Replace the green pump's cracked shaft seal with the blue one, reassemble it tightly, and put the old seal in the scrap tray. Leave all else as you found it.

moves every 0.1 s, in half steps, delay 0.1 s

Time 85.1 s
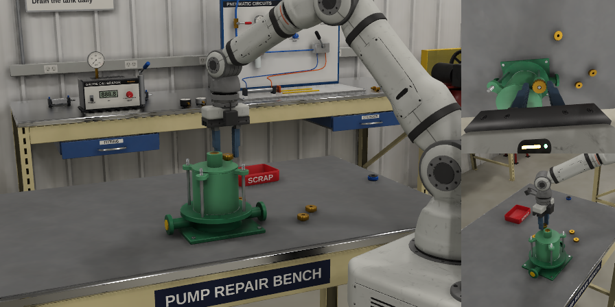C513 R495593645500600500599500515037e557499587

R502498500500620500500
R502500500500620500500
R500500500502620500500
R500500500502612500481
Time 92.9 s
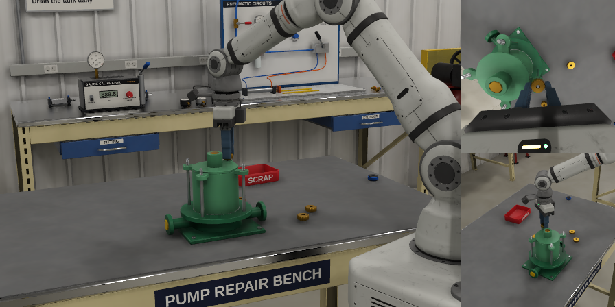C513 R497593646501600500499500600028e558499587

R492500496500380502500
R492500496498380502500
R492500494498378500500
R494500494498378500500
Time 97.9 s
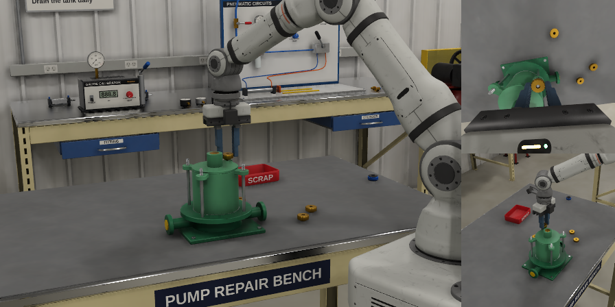C513 R496593645500600500593500537029e558498586

R494500502500380500500
R494500500500380500500
R492500500500380502500
R492500498500378502500
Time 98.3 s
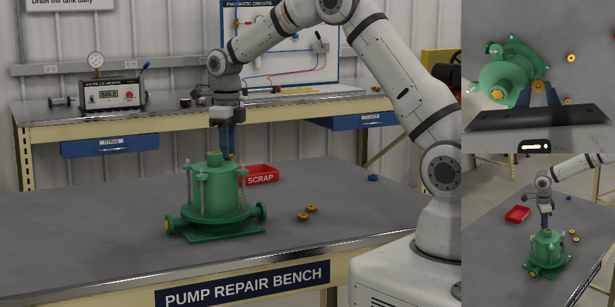C513 R497593646501600500521500598029e558499587

R492500498500378502500
R492500496500380502500
R492500496498380502500
R492500494498380502500
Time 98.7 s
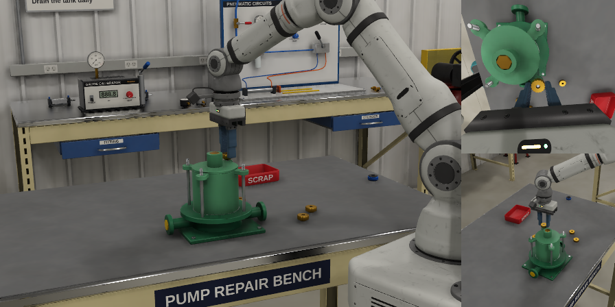C513 R496593646501600501447500585029e558498586

R492500494498380500500
R494498494498380500500
R494496492498380500500
R496494494498380500500
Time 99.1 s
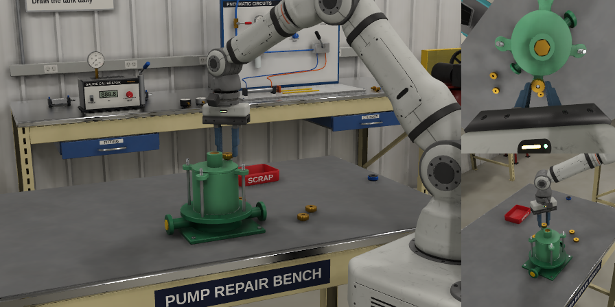C513 R496592646500600500401500515029e558499587

R496492494498388502500
R498492494498428502500
R498496494500472500500
hold
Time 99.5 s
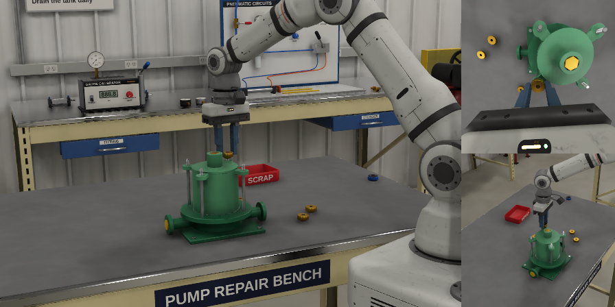C513 R496592646500600500412500452029e558498586

hold
R498474494
R500452496498506502500
R506442504498536502500
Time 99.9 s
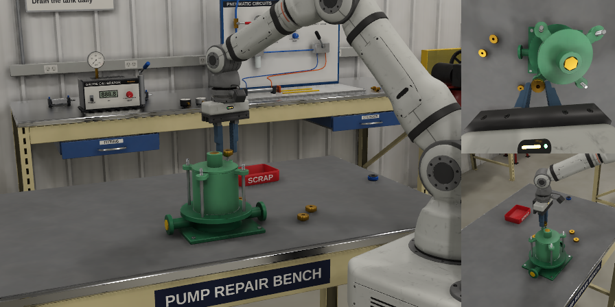C513 R496587646500600500412500453029e559497585

R515452521500572500500
R528478547500594500500
R541504562500604500500
R545526566500606500500
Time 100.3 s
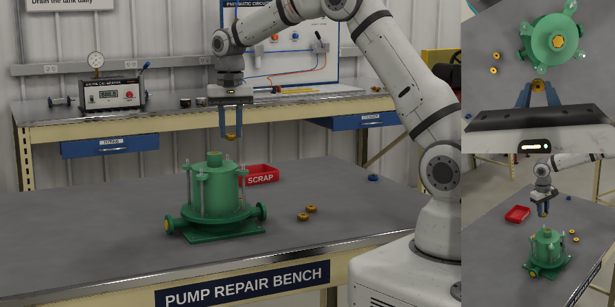C513 R501582654500600500401500513029e561498589

R543538564500606500500
R538548559500608500500
R536554555502608500500
R534562551502608498500
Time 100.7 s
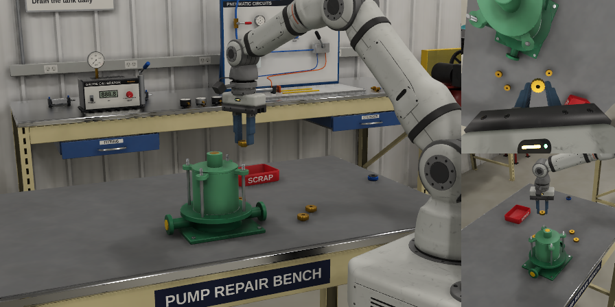C513 R508590666499600500431500573029e562502595

R532566551500608500500
R532570549500608500500
R532572549500606500500
R530574543502606500500
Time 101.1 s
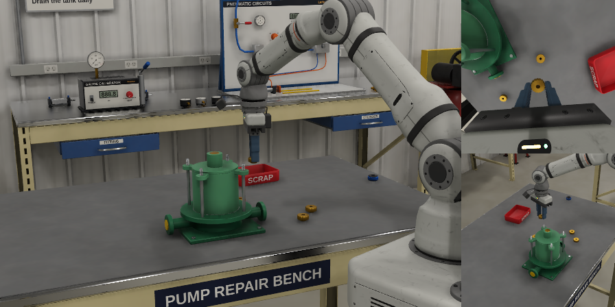C513 R514604676500600500503500600029e562509604

R526576539502606500500
R521574531500604500500
R515572521500594500500
R508564512502568500500
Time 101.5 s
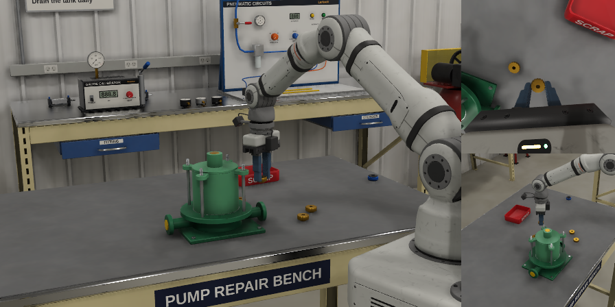C513 R519621684500600499571500571029e562519613

R504552504502540500500
R502538500
R500526500500504500500
R500512498
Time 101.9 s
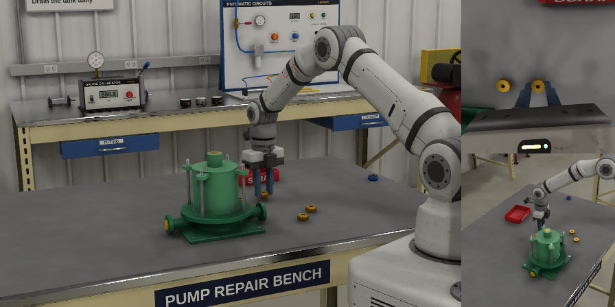C513 R520631685500600500586500551029e561525616

hold
hold
hold
R500500500500500500518
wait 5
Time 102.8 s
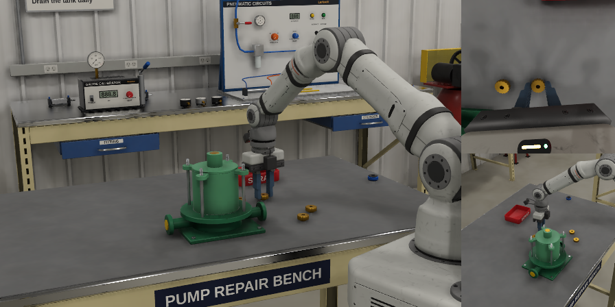C513 R520632685500600500586500550029e561526617

hold
hold
hold
hold
